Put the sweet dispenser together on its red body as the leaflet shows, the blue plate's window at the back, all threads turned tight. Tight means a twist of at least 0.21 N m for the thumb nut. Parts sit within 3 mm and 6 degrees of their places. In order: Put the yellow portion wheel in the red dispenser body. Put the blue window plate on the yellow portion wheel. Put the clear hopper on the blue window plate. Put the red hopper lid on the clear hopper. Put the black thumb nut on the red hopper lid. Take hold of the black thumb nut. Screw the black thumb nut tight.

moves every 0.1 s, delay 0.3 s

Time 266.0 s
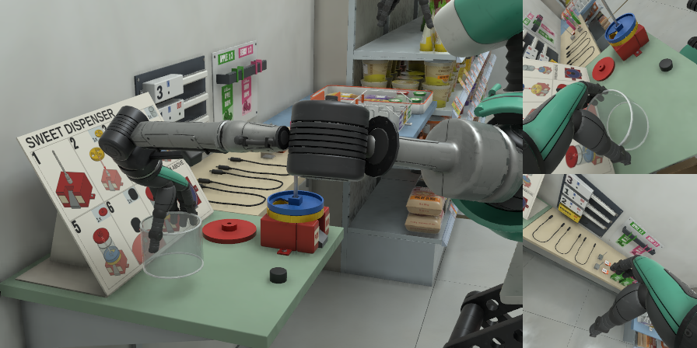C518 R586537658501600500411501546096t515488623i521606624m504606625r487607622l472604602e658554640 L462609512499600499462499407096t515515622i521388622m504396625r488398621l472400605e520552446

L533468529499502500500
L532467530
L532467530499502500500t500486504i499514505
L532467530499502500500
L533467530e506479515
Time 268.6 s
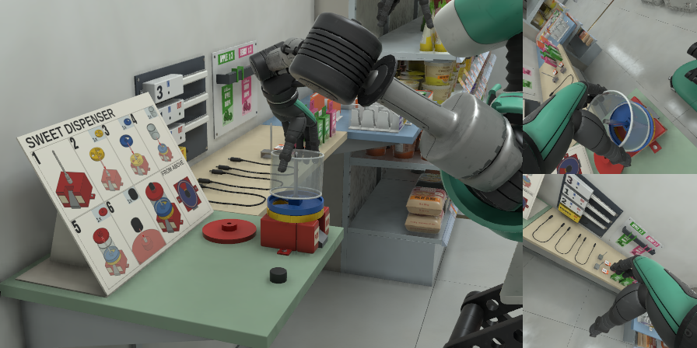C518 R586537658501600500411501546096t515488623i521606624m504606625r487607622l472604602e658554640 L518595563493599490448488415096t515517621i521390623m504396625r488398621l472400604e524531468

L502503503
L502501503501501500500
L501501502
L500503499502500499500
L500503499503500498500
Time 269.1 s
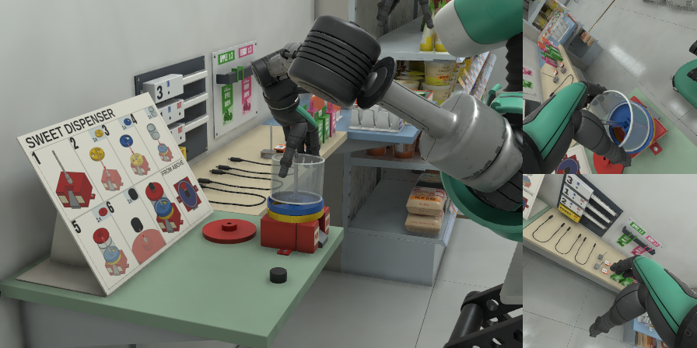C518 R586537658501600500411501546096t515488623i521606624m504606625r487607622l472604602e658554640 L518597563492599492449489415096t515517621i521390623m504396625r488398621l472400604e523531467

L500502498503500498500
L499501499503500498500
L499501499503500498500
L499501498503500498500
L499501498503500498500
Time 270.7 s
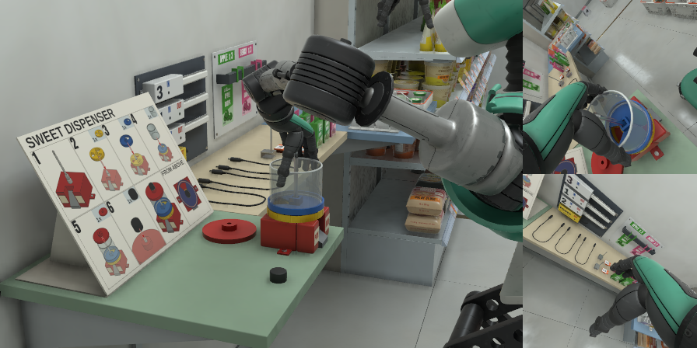C518 R586537658501600500411501546096t515488623i521606624m504606625r487607622l472604602e658554640 L517600561497600501448500415096t515516621i521391623m504396625r488398621l472399604e521537461

Lt500502498i500498499m500497500r500497500l500498499
Lt500505497i500495497m500492497r500492497l500493496
Lm500489495r500489495l500489492
Lt500502499m500492496r500490495
hold
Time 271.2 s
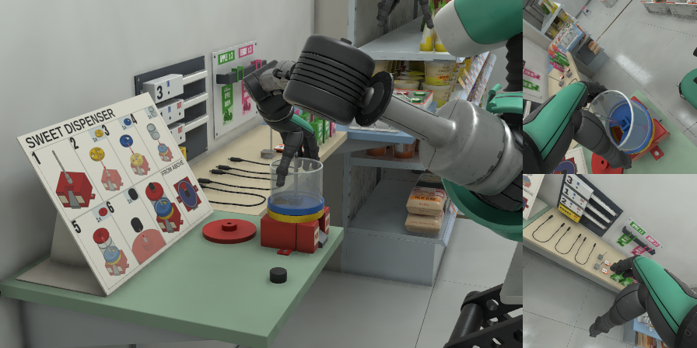C518 R586537658501600500411501546096t515488623i521606624m504606625r487607622l472604602e658554640 L517600561497600501448500415096t515519619i522388621m504394625r488395621l472398603e521537461

L500498500t500501499i500498498m500497497r500496497l499494495
L500492500t498503498i499496497m500496497r500496497l499494495
L500483500t500501500i499505503m500504503r500503502l500508506
L500472499t500490506i500512507m500511507r500510506l500514509
L498466500500499500500t501487507i500513508m500512507r500511507l500515509
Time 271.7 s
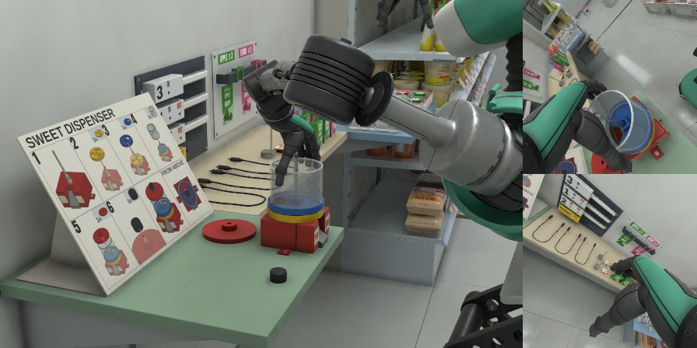C518 R586537658501600500411501546096t515488623i521606624m504606625r487607622l472604602e658554640 L517599561497600501448500415096t515523617i522384618m504384619r487383616l472389598e521537461

L484471505500496499500t500488505i500513505m500513503r500511504l500509504
L469484510499495499500t500489503i500512502m500512501r500511502l500508503
L458504513499495499500t500488502i500511501m500512500r500511501l500511502
L456520513500495499500t500492501i500507499m500512500r500513500l499505501
L458531512500496499500t500495500i500509499m500512500r500512500
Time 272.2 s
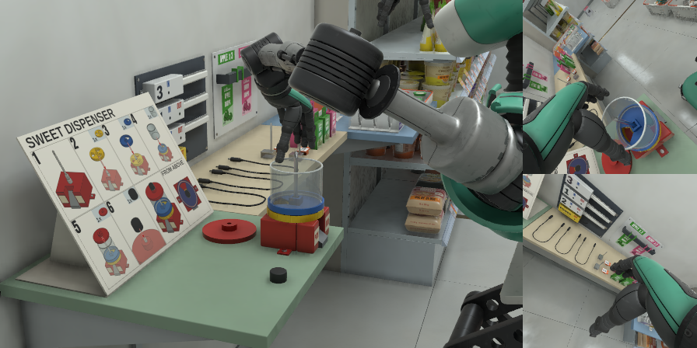C518 R586537658501600500411501546096t515488623i521606624m504606625r487607622l472604602e658554640 L515587562497600501450500414096t515513623i521396625m504395625r488393621l473405607e523533462

L461535511500496500500t500492500i500510500m500512500r500511500l500503499
L466540510500496500500t500489500i500511500m500510500r500512500
L472543509500496500500t500489500i500505500m500505500r500505500l500503500
L480542506500496500500t500490500i500505500m500503500r500505500
L487538504500497501500t500498500m500502500
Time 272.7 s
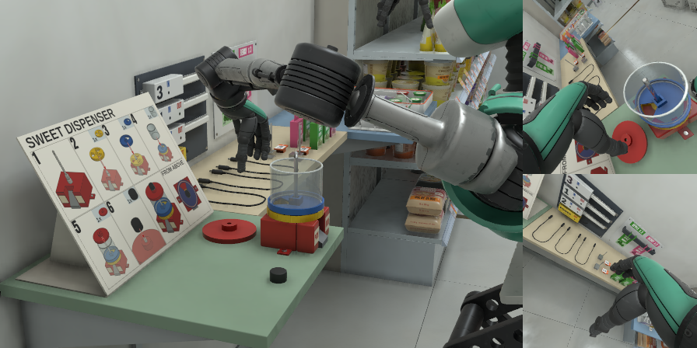C518 R586537658501600500411501546096t515488623i521606624m504606625r487607622l472604602e658554640 L494596569500600500457500410071t515500625i521413625m504414625r488412622l472415609e518541474

L493529501500498501500i500502500
L498520501t500501500m499500500e499506504
L500510500500499500500t500494500i500503500m500501500
Lt500498500i501500500m500500501
Lt500498500i500501500m500501500
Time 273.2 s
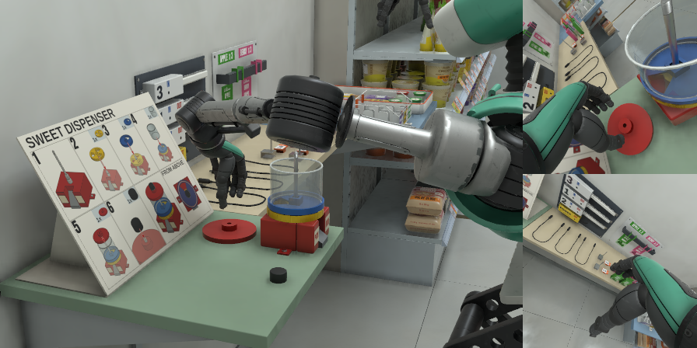C518 R586537658501600500411501546096t515488623i521606624m504606625r487607622l472604602e658554640 L484616572500600500462500408053t515489625i521421626m504421625r488420622l472418609e515552481

Lt500499500i500498500m500499500
L500500500i500499500
L500504500
L500510500
L500516500m500501500
L499519500
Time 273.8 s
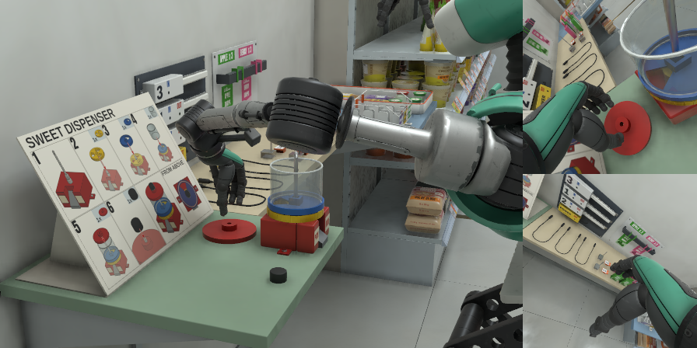C518 R586537658501600500411501546096t515488623i521606624m504606625r487607622l472604602e659554640 L484619572500600500463500407049t515485625i521422626m504421625r488421622l472418609e515553481

L499518500
L500514500t500497500i500503500m500503500r500503500l500502500
L501507500t500492500i500509500m500508500r500509500l500507500
L501503500t500488500i500513500m500512500r500512500l500511500
Lt500488500i500513500m500512500r500512500l500511500
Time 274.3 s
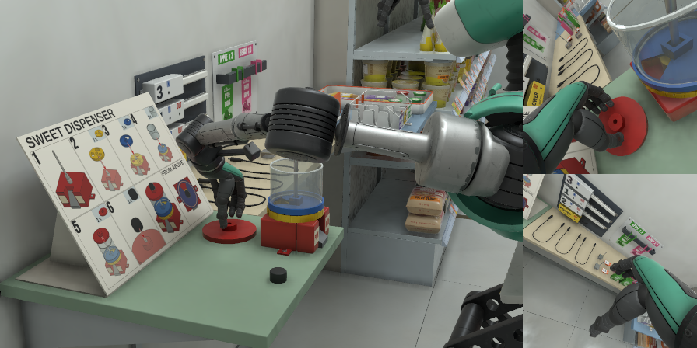C518 R586537658501600500411501546096t515488623i521606624m504606625r487607622l472604602e659554640 L484627572500600500463500407049t515485625i521421626m504421625r488421622l472418609e514557482

Lt500490500i500506500m500506500r500506500l500510500
Lt500499500r500506500l500505500
Lt501492497i499505498m500502498r500505500l500506500
Lt501484495i499510497m500505498
Lt502479493i499511496
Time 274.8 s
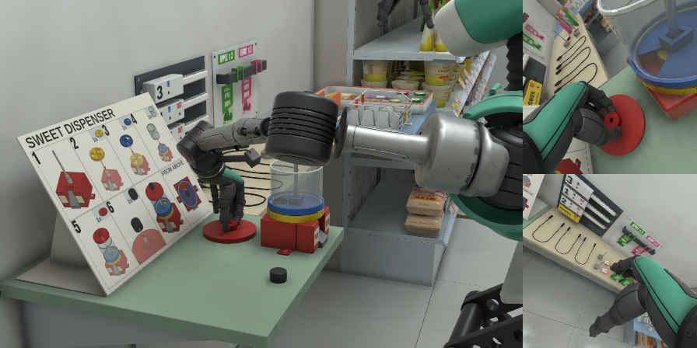C518 R586537658501600500411501546096t515488623i521606624m504606625r487607622l472604602e659554640 L484629572500600500463500407025t515474625i521434626m504434626r488435622l472432610e514558482

L500498500i500512496m501506498
L500491499t502479493i500513496m501507497r500502500l500501500
L500482499t501480494
L500470500500501501500m500508497
L500460500500503501500
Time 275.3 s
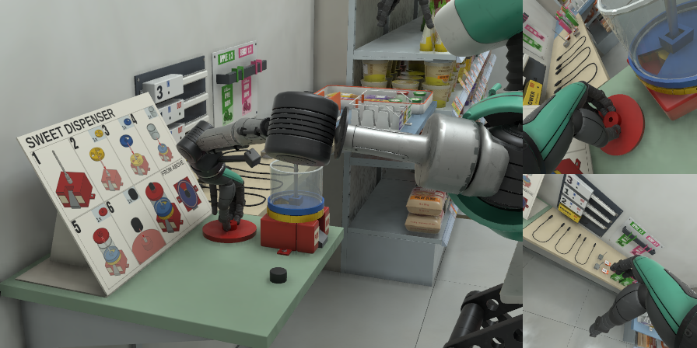C518 R586537658501600500411501546096t515488623i521606624m504606625r487607622l472604602e659554640 L484629572500600500463500407023t515472624i521435625m504434625r488440622l472438610e514558482

L500450500500504500500
L501445500500504499500
L502443500500504500500
L505444499500504500500
L514447497500505500500
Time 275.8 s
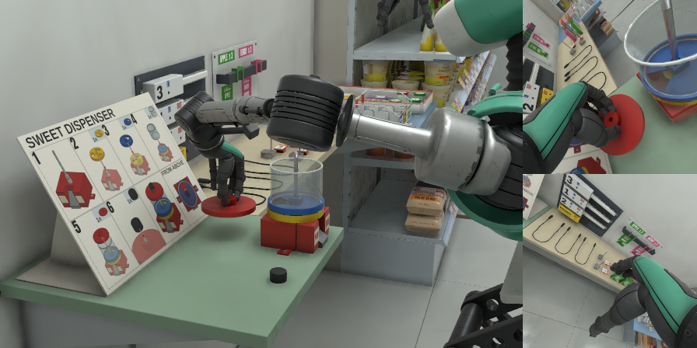C518 R586537658501600500411501546096t515488623i521606624m504606625r487607622l472604602e659554640 L484612572499600500460500408022t515472624i522435625m504434625r488441622l472439609e515551481

L524453496500506500500
L532466495500505500500e509477486
L535478494500504500500
L529490494499503499500
L521496496
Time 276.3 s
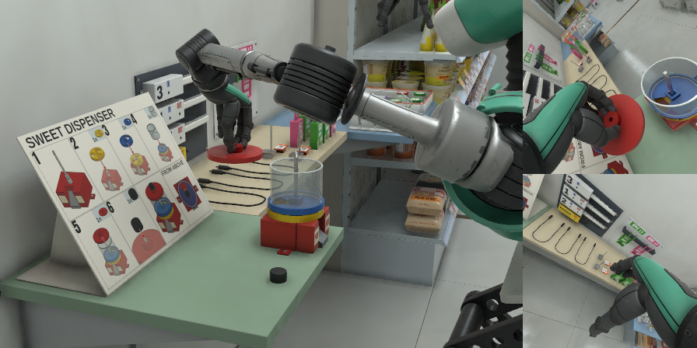C518 R586537658501600500411501546096t515488623i521606624m504606625r487607622l472604602e659554640 L489585571499600500452500412022t515472624i522435625m504434625r488441622l472439609e519540480

L511499498500501499500
hold
hold
L500500500
L501500500
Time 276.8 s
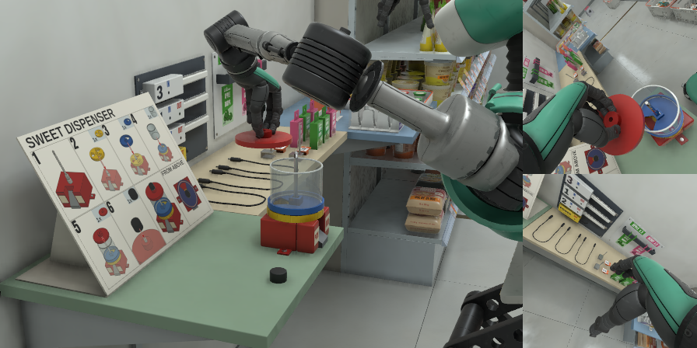C518 R586537658501600500411501546096t515488623i521606624m504606625r487607622l472604602e659554640 L502579568500600500448500415022t515472624i522435625m504434625r488441622l472439609e521534474

L507501497
L514501493500499500500
L522502489
L527503487501499500500
L526504487501499499500
L522504489501499499500t503480494
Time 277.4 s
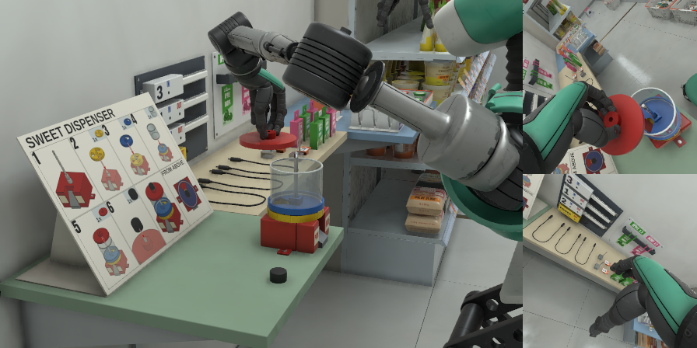C518 R586537658501600500411501546096t515488623i521606624m504606625r487607622l472604602e659554640 L505580567500600500448500414022t515472624i522435625m504434625r488441622l472439609e522534471

L515504493
L509505496
L504506498
L502508499
L501509499
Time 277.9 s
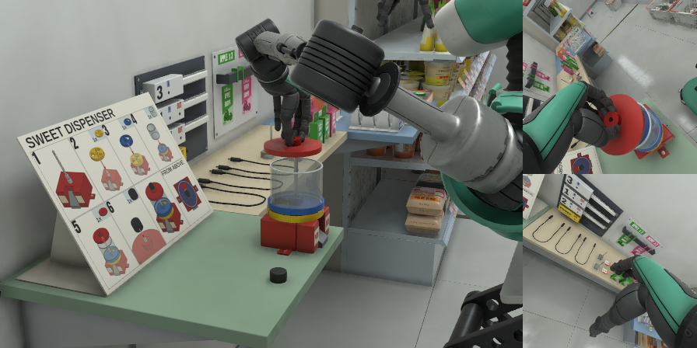C518 R586537658501600500411501546096t515488623i521606624m504606625r487607622l472604602e659554640 L516582562500600501450501414022t516472624i522435625m504434625r488441622l472439609e523532461

L500509500
L500508500
L500508500
L500505500
L500502500
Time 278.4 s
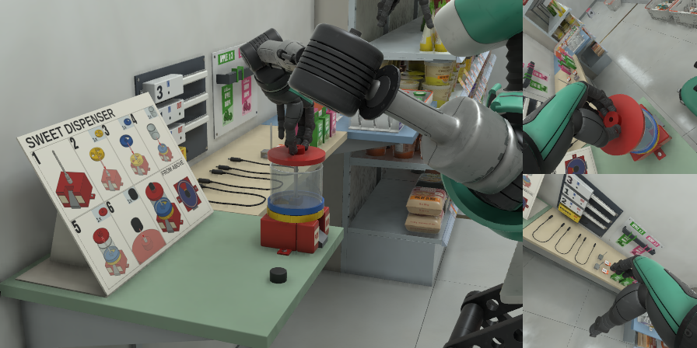C518 R586537658501600500411501546096t515488623i521606624m504606625r487607622l472604602e659554640 L517586561501600501450501414022t516472624i522435625m504434625r488441622l472439609e523533460

hold
hold
L501500499
L501501499
L500502501499500500500
L500502502
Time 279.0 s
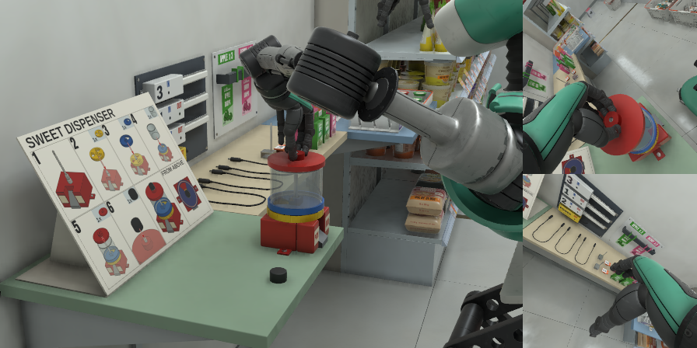C518 R586537658501600500411501546096t515488623i521606624m504606625r487607622l472604602e659554640 L517588561501600501450501414022t516472624i522435625m504434625r488441622l472439609e522534461

L499501502
L498500500
L499500498t500480494
L500500497
L501501498
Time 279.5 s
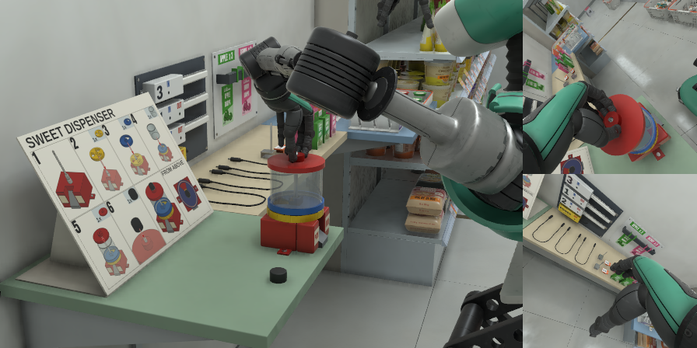C518 R586537658501600500411501546096t515488623i521606624m504606625r487607622l472604602e659554640 L517589562501600500450500414022t516472624i522435625m504434625r488441622l472439609e522534461

L502501499
L501502500
L500503501
hold
hold
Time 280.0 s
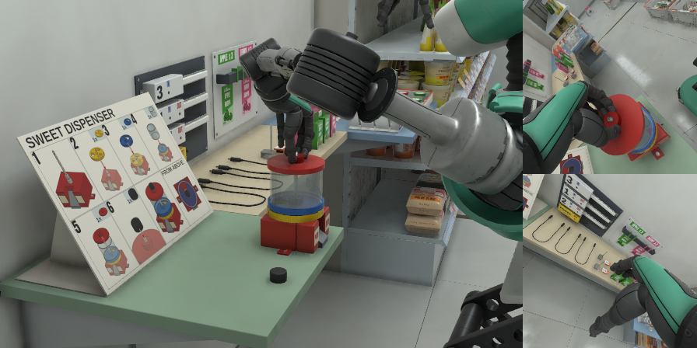C518 R586537658501600500411501546096t515488623i521606624m504606625r487607622l472604602e659554640 L517590561501600500450501414022t515472624i522435625m504434625r488441622l472439609e522535461

hold
Lt501490498i499507499m500504499
Lt501500500i500501500m500501500
Lt500501500i500499500m500499500r500499500l500499500
Lt500501500i500498500m500498500r500498500l500498500
Lt500501500i500498500m500497500r500497500l500497500
Lt500502500i500497500m500497500r500496500l500496500
Lt500505500i500495500m500496500r500491500l500491500
Lt500506500m500498500r500491500l501491500
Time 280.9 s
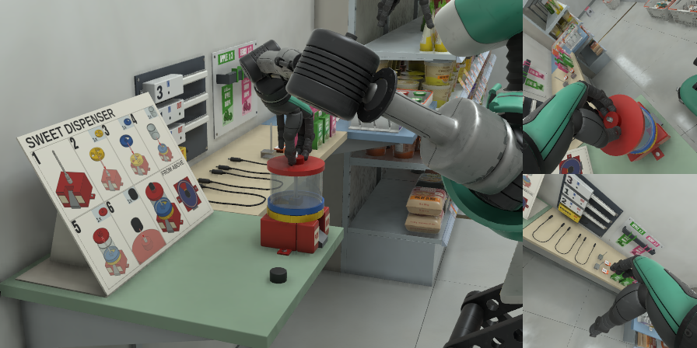C518 R586537658501600500411501546096t515488623i521606624m504606625r487607622l472604602e659554640 L517591561501600500450501414026t515474625i522434626m504433625r488441622l472438610e522535461

Li499496500r500492500l501492500
hold
L500496500t500506500i499494500m500496500r500494500l500495500
L500488500
L499478496i500496500m500495500r500495500l500496500
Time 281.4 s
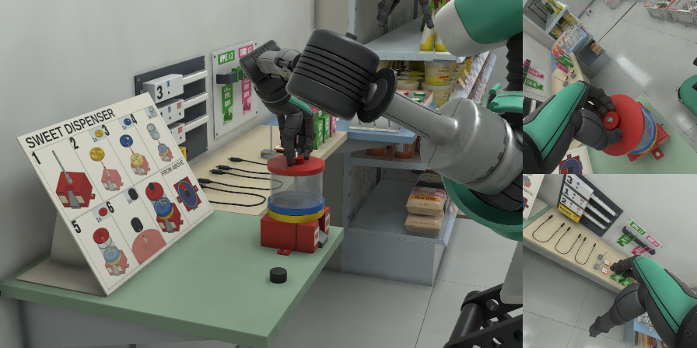C518 R586537658501600500411501546096t515488623i521606624m504606625r487607622l472604602e659554640 L517591561501600500450500414035t515479624i522429626m504428625r488431622l472428610e522535461

L498470489t500501500
L495473476500499500500t500499500
L492483461e510499467
L489496450500499500500
L488505447500499500500
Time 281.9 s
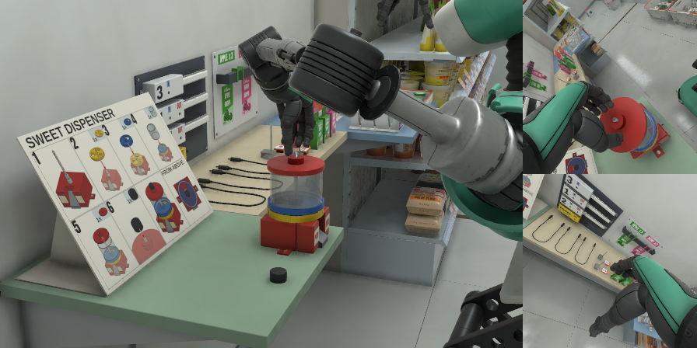C518 R586537658501600500411501546096t515488623i521606624m504606625r487607622l472604602e659554640 L517583559501600500450501414047t515485624i521423626m504423625r488423622l473421610e523533459

L488515449
L489523453499499500500e507531462
L491533459
L492541466499499500500
L494547474499499500500
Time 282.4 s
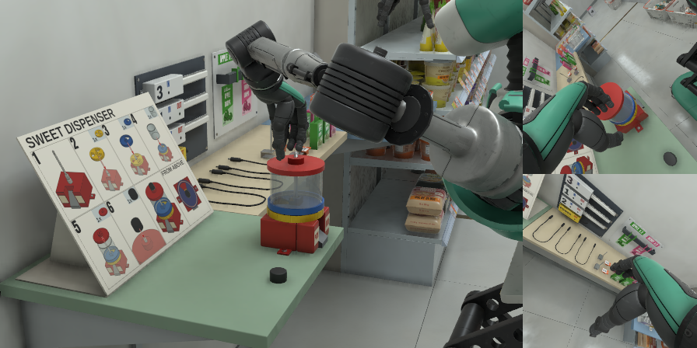C518 R586537658501600500411501546096t515488623i521606624m504606625r487607622l472604602e659554639 L511581536500600501451501413046t515484624i521423626m504423625r488422622l473421610e528538439

L496551482499499500500
L498549489
L499544493500499501500
L499535496
L500526498
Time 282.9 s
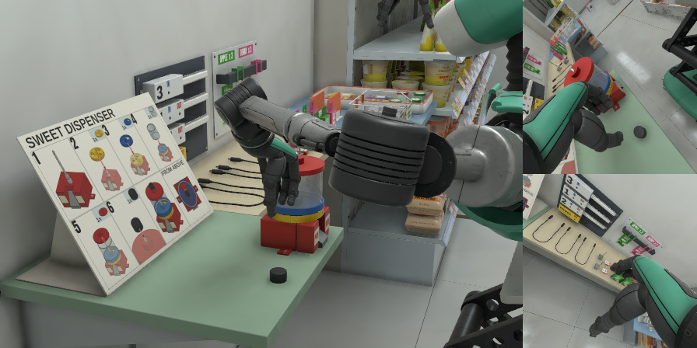C518 R586537658501600500411501546096t515488623i521606624m504606625r487607622l472604602e659554640 L508603520500600500453500412046t515484624i521423626m504423625r488422622l473421610e532553426

L500515500
L500506500
L500501500
hold
hold
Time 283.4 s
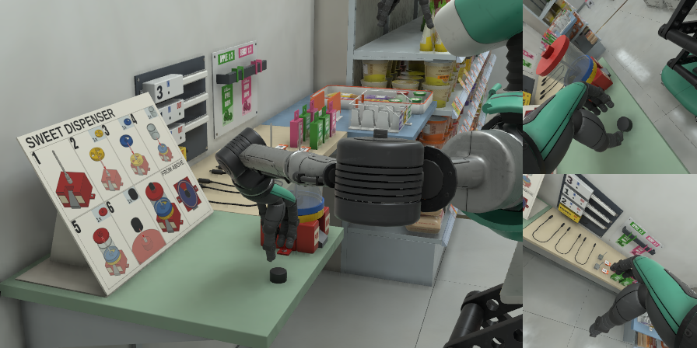C518 R586537658501600500411501546096t515488623i521606624m504606625r487607622l472604602e659554640 L507619518500600500454500411046t515484624i521423626m504423625r488422622l473421610e531558425

L500506500
L501512500e497506501
Re500501500 L501519500499500499500e497510502
L500521501
L500519500
L500514500t500497500i500504500m500503500r500503500l500501500
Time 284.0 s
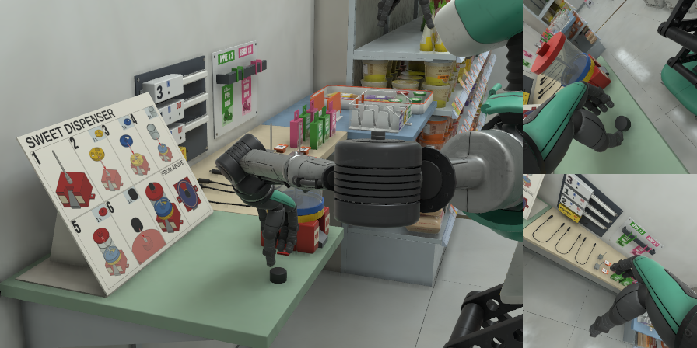C518 R586537658501600500411501546096t515488623i521606624m504606625r487607622l472604602e659554640 L507621518500600500454500411046t515484624i521423626m504423625r488422622l473421610e531559425

L501508500t500491500i500509500m500509500r500509500l500506500
L500503500t500488500i500513500m500512500r500512500l500510500
Lt500489500i500509500m500512500r500512500l500510500
L500500500t500496500i500507500m500506500r500506500l500509499
Lt500497499i500504499m501501499r500506500
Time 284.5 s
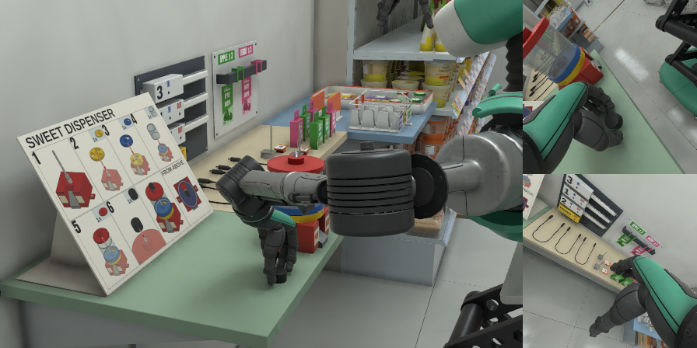C518 R586537658501600500411501546096t515488623i521606624m504606625r487607622l472604602e658554640 L507630518501600499454500411043t515482624i521425626m504424625r488424622l473421610e530562426

Lt501487496i500508497m501502498l500505500
Lt502478493i500510496m501504497
Lt502477493i500512496m500506498
L500498500i499513496m500508497l500502500
L500492500i499514496
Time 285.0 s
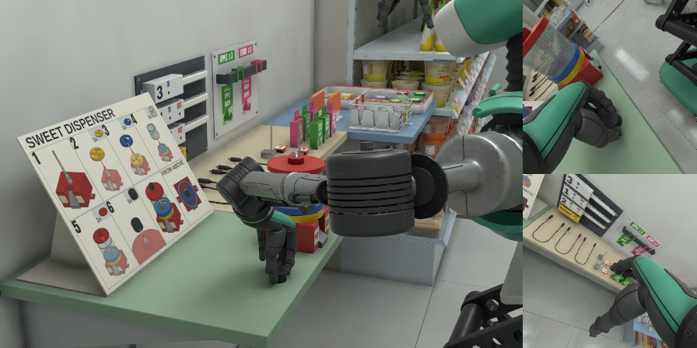C518 R586537658501600500411501546096t515488623i521606624m504606625r487607622l472604602e658554640 L507631518500600499454500411026t515475625i521435626m504434626r488438622l472435609e530562426

L500484501
L501473504
L502465509
L504458514
L505454518
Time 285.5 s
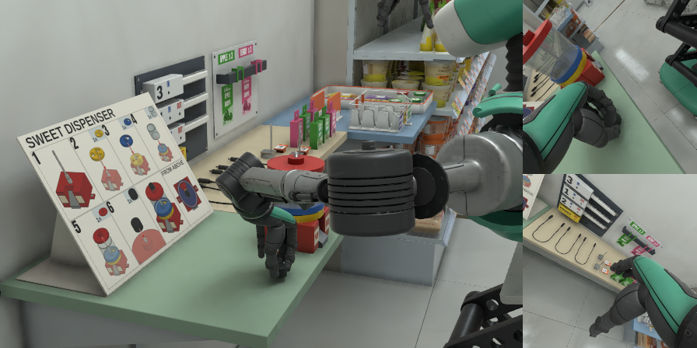C518 R586537658501600500411501546096t515488623i521606624m504606625r487607622l472604602e658554640 L507628518500600499454500411022t515472624i521435625m504434625r488440622l472439609e530561426

L505451520
L504451521e494479515
L505452523e494475519
L506453526
L507458530
